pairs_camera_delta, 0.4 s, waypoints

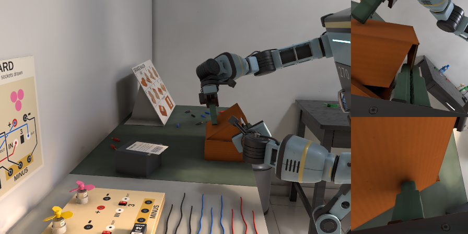R 142 17 1219, 8 95 -30, -18 -28 -94, 0. L 248 36 1139, 11 -26 96, 85 -48 -23, 2. Base. Camera 1232, 1 -96 -26

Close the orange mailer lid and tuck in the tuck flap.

R: position x=+0 y=+4 z=+1 rotation rx=+0.2 ry=-0.2 rz=+0.7 | L: position x=+10 y=-6 z=-2 rotation rx=-1.1 ry=+3.9 rz=-13.0 grip=-2 | base forward=+0 left=+0 turn_left=+0.0
